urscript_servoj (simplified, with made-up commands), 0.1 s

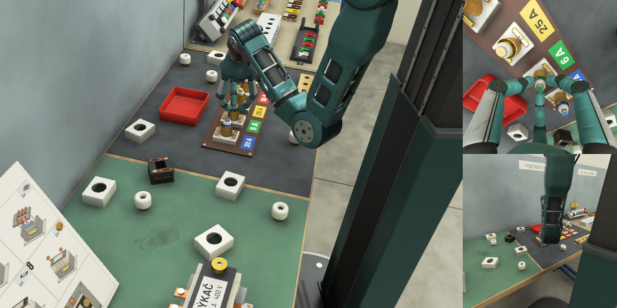R joints 51 2 122 -24 -91 -150, 258 -292 67, -1 0 -100, -1 100 0, 24, tips 0 -20 152, 18 10 152, -17 10 152. Torso joints 667. Base. Camera 423 771 749, -12 -77 -62, -99 10 8
servoj([0.8921, 0.0386, 2.1299, -0.4117, -1.5856, -2.6097])
rq_move(214)
set_thumb([0.000, -0.020, 0.152])
set_index([0.018, 0.010, 0.152])
set_middle([-0.017, 0.010, 0.152])
set_torso([0.667])
set_base([0.000, 0.000, 0.0000])

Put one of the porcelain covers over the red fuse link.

servoj([0.8880, 0.0584, 2.1568, -0.4146, -1.6300, -2.6256])
rq_move(167)
set_thumb([0.000, -0.037, 0.152])
set_index([0.032, 0.018, 0.152])
set_middle([-0.031, 0.018, 0.152])
